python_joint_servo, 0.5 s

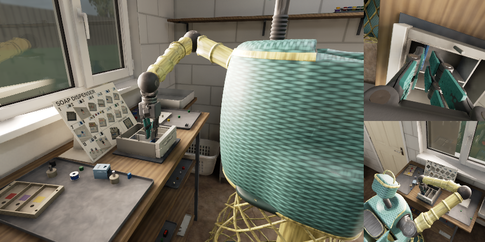R joints 110 21 73 125 -81 -71 -1, 500 85 999, 1 0 -100, 98 20 1, 13. Torso joints 673. Base. Camera -56 735 1397, 48 -79 -37, -85 -52 -1
arm.servo_j([1.914, 0.360, 1.268, 2.187, -1.410, -1.243, -0.022])
arm.gripper.move(0.013)
torso.move(0.673)
base.move(0.000, 0.000, 0.000)

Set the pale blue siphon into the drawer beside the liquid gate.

arm.servo_j([1.933, 0.213, 1.354, 2.020, -1.305, -1.300, -0.136])
